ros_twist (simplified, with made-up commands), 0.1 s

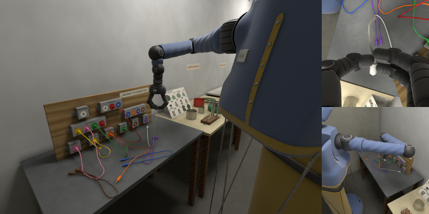R 392 -549 263, 2 -9 -100, 91 -41 6, 0, tips 0 -13 160, 15 5 159, -15 12 160. Base. Camera 501 461 610, -13 -94 -31, -99 13 0

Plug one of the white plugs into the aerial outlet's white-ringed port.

twist: {linear: {x: 0.008, y: 0.014, z: 0.005}, angular: {x: 0.00, y: -0.01, z: 0.04}}
gripper: {position: 0.000}
thumb: {thumb_x: 0.000, thumb_y: 0.000, thumb_z: 0.000}
index: {index_x: 0.000, index_y: 0.000, index_z: 0.000}
middle: {middle_x: 0.000, middle_y: 0.000, middle_z: 0.000}
cmd_vel: {linear: {x: 0.000, y: 0.000}, angular: {z: 0.00}}
